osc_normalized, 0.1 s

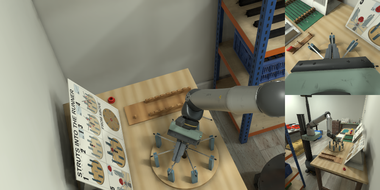R 618 -42 101, 55 54 -64, 71 -71 1, 3. Base. Camera 782 581 1313, -8 -61 -79, -96 27 -11

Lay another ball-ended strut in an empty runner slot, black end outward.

[0.000, 0.000, 0.000, 0.000, 0.000, 0.000, 0.69, 0.000, 0.000, 0.000]
